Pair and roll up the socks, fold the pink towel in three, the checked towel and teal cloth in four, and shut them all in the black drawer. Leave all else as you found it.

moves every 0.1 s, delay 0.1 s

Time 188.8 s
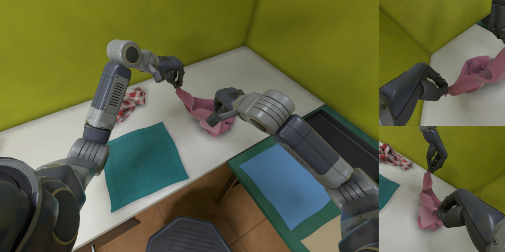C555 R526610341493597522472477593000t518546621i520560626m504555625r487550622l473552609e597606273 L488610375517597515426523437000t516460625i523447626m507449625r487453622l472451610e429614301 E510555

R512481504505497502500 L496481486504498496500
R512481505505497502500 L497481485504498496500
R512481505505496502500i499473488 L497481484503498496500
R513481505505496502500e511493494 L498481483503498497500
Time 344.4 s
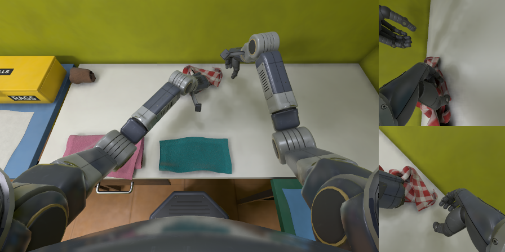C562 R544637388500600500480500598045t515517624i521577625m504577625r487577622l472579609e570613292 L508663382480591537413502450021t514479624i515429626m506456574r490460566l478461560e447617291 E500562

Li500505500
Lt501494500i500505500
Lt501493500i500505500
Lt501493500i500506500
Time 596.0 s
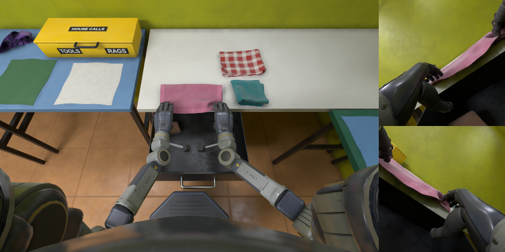C562 R530671354496568573497427568075t515502624i521592625m504592625r487592622l473590609e580627243 L478670354504569572496573431073t515497624i521409625m504409625r487408622l473410609e444631231 E500562

R499501494e505498502 L500500494
R499500496 L500500496
L500500498i499500500
Lm500500501
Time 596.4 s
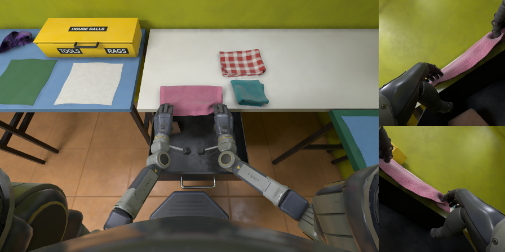C562 R530671352496568573497427568074t515502624i521591625m504591625r487592622l473590609e583625244 L478670352504568573496573432073t515497624i521409625m504409625r487408622l473410609e444630229 E500562

L500500499
Rm501498500
Rt500506500i500493500m500494500r500496500l500497500 Lt500496500i500505500m500505500r500504500l499503500
R500499500i500494500m500495500l500496500 L500499500t500495500i500506500r500505500l499504500
R500499501501500500500t500506500i500494500m500495500r500495500l499498500 L500498501501500500500t500495500i500506500m500505500r500505500l499503500
R500499501t500506500i500494500m500495500r500495500l499501499 L500498501t500495500i500506500m500505500r500505500l499499499
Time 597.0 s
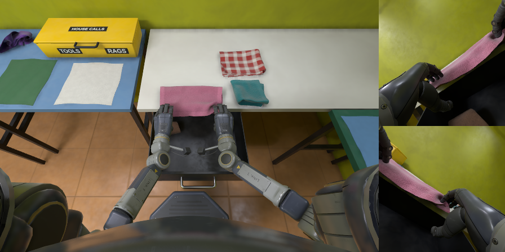C562 R530670352496568574497426568065t515507624i521588625m504588625r487588622l474583611e583625244 L478670352504568573496573432065t515493624i521413625m504413625r487412622l473417611e444630229 E500562

R499498501t500505500i500494500m500495500r500495500l499503498 L499498501t500496500i500506500m500505500r500505500l499497498
R500498501t500505500i500494500m500495500r500495500l499503498 L499497501t500496500i500506500m500505500r500505500l499496498
R500498501501500500500t500505500i500494500m500495500r500495500l499508498 L500497501t500496500i500505500m500505500r500505500l499492498
R499498502m500495500r500495500 L500498501t500496500i500505500m500505500r500505500
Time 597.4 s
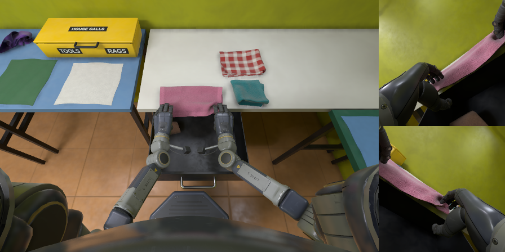C562 R530669353496567574497426567055t515514624i521583625m504584625r487581622l473584611e583625245 L478669353504568573496574432055t515488624i521419625m504418625r487418622l473416611e444630230 E500562

R499498502t500504500i500495500m500495500r500495500 L500498502t500496500i500505500m500505500r500505500
R499498501501500500500t500503500i500495500m500495500r500495500 L500497501501500500500t500496500i500505500m500505500r500505500
R500497501t500503500i500495500m500495500r500495500 L500497501t500496500i500505500m500505500r500505500
R499497501t500503500i500495500m500495500r500495500 L500498501t500496500i500505500m500505500r500505500
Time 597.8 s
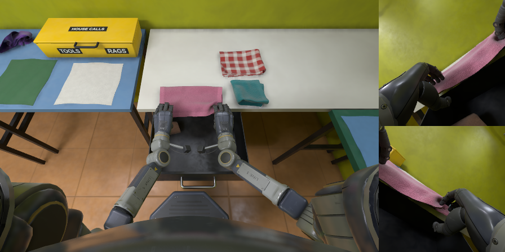C562 R530668353496566575497425566046t515518624i521578625m504579625r487575622l472590609e582626245 L478668353504567574496574433044t515483624i521424625m504424626r487424622l472410609e444631230 E500562

R499498501t500503500i500495500m500495500r500494500 L500498501t500496500i500505500m500506500r500505500
R499498501501500500500t500503500i500495500m500495500r500494500 L500498501t500496500i500505500m500506500r500505500
R499498501t500503500i500495500m500495500r500494500 L500497501t500496500i500505500m500506500r500506500
R500497501501500500500t500503500i500495500m500495500r500494500 L500497501501500499500t500496500i500505500m500506500r500506500
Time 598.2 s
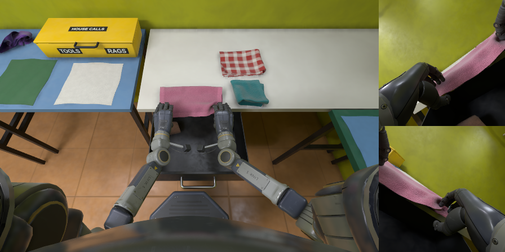C562 R530668354496565576497424565037t515521624i521573625m504574626r487568622l472590609e582626245 L478667354504567574496574433034t515479624i521430625m504430626r487430622l472410609e444631230 E500562

R500497501t500503500i500495500m500494500r500494500 L499498501t500496500i500505500m500506500r500506500
R500498502t499503500i500495500m500494500r500494500 L499498501t500496500i500505500m500506499r500506500
R499498502501500500500t499503500i500495500m500494500r500494500 L500497501t500496500i500505500m500506499r500506500
R499498501t500503500i500495500m500494499r500494499 L500498502t499496500i500505500m500506500r500506500
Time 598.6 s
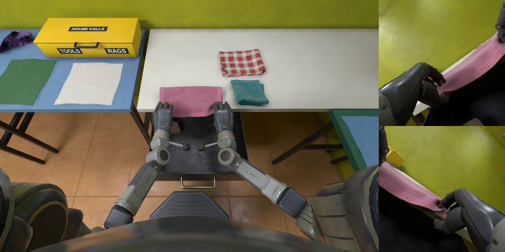C562 R530666355496564576497423564028t515525624i521567625m504568626r487561622l472590609e582626245 L478666355504566575497575434023t516474625i521435626m504436625r487438622l472410609e444631231 E500562

R500498501501500500500t500503500i500495500m500494499r500494499 L500498502501500500500t499496500i500506500m500505500r500506499
R500497501t500503500i500494500m500494500r500494500 L500498501t500495500i500506500m500506500r500506499
R500498501t500504500i500494500m500495500r500495500 L500498501t500495500i500506500m500506500r500506500
R500498501501500500500t500504500i500494500m500494500r500495500 L500497501t500495500i500507500m500506500r500505500
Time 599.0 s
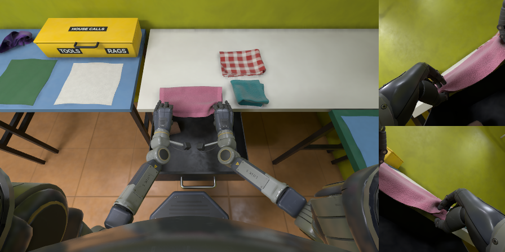C562 R530666356496564577497423564020t515527624i521563626m504563626r487555622l472590609e582626245 L478665356504566575497575434014t515470625i521440626m504442626r487444622l472410609e444631231 E500562

R499498501t500504500i500493499m500493499r500494500 L500498501t500494499i500508499m500507499r500505500
Rt500504500i500492499m500493499r500494500 Lt500493499i500509499m500507499r500506500
Rt500504500i500493499m500493499 Lt500497499i500509498m500507499r500506500
Rt500505500i500493500m500494500 Lt499496499i500504499m500503499
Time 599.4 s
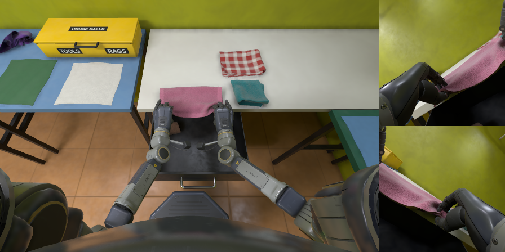C562 R529665357497563578497422563010t515531625i521556626m503557626r487548622l472590609e581626246 L478664356504566575497575434006t516469625i521447626m504447627r487451622l472410609e444631232 E500562

Rt500505500i500493499m501493499 Lt500483495i499510496m501506497
Rt500506500i500492498m501497499 Lt502470488i498516493m501509495l501501500
Rt500507499i500495498 Lt503463483i498521490m501511494
Rt501515495i499490496m500492496 Ll500501500
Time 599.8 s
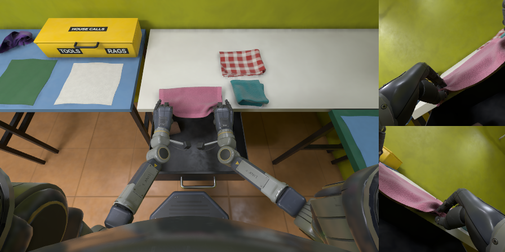C562 R529665357497563578497422563007t515532626i522552626m504556627r487547622l472590609e581626246 L478664357504566575496575434002t515465624i517448626m504448626r487453622l472411609e444631232 E500562

Rt503528489i498483493m500488495l500499500 Ll500502501
Rt505538481i497478489m501485493 Li499522490
Rl500498500 Lm501512494
Rt506536482l500497501 Ll500499500
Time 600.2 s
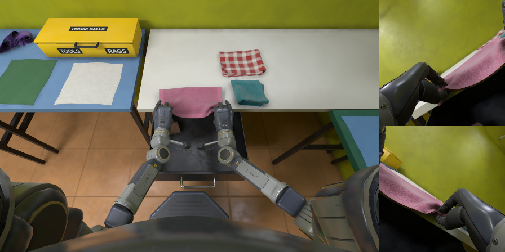C562 R529664357497563578497422563002t514535625i519551626m503553626r487547622l472589609e581626246 L478664356504566575496575434002t517464624i521447626m504448626r487453622l472412610e444631232 E500562

hold
R500501500 L499500501t502466483i498523489
R500499500499500500500l501500500 L499498500
R500496500498500500500 L499495500499500500500
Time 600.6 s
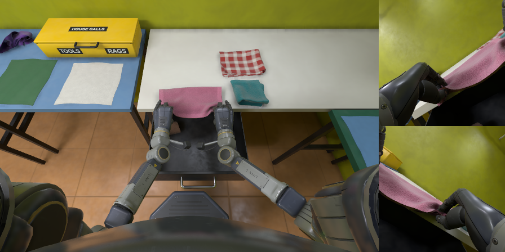C562 R529664356497563578497422563001t515536624i521551626m504553626r487547622l472586610e582626246 L478664356504566575496575434001t517464624i521447626m502449626r487454622l472412610e444631232 E500562

R501490499497500500500 L499490499498500500500
R502485497496500500500 L499486498498500500500
R502483496495500500500e509495498 L499484497497500501500
R501483496495500499500e509495499 L499484496495500501500
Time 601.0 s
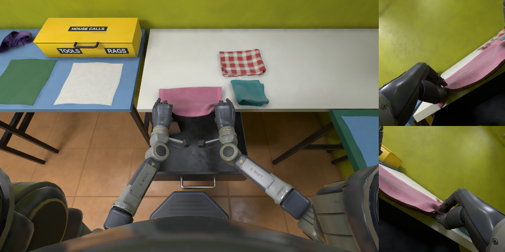C562 R530659355497568573497426568001t515536624i521551626m504553626r487547622l473587610e584625244 L478659355504569573496573431001t517464624i521447626m502449626r487454622l472412610e446630229 E500562

R501483496494500499500e510495501 L499484496495500500500
R502484496494500500500e512494504 L499484496495500500500
R502485496495500500500e510495504 L498485496495500500500
R501487496495500500500 L499487496496500501500e505499497
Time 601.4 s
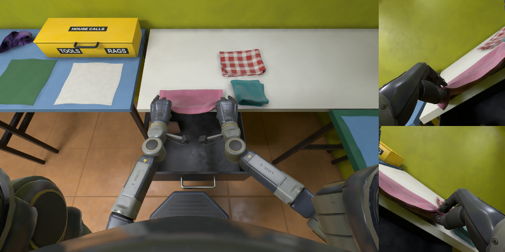C562 R531653354497574567497432574001t515536624i521551626m504552626r487547622l473587610e589622244 L477652354504574567496567426001t517464624i521447626m502449626r487454622l472412610e449630226 E500562

R500490497496500500500 L499491497497500501500e503499499
R500494497498500499500 L499495498498500500500
R500497498499500499500 L500498498
hold
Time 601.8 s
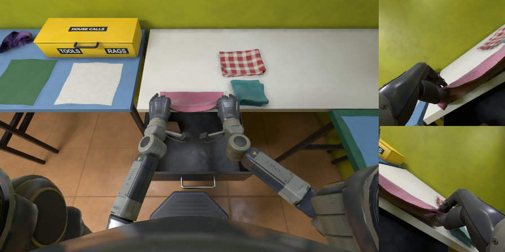C562 R531650353497577564496436576001t515536624i521551626m504552626r487547622l473587610e590622245 L477650353504576565496565424001t517464624i521447626m502449626r487454622l472412610e450629226 E500562

L499499499
hold
hold
R500495501498500500500 L498495501498500500500
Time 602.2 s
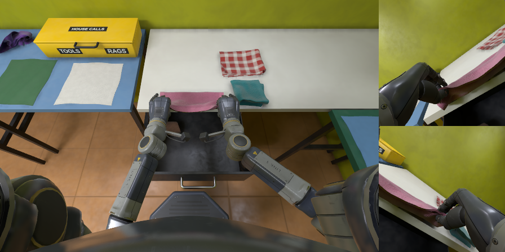C562 R531650353497577564496436577001t515536624i521551626m504552626r487547622l473587610e590622245 L477650353504576565496565424001t517464624i521447626m502449626r487454622l472412610e450629226 E500562

R501489503495500500500 L498490503495500500500
R501483505492500500500 L499484505492500501500
R501479506490500499500 L499479506490500501500
R500478506489500499500 L500478506488500500500
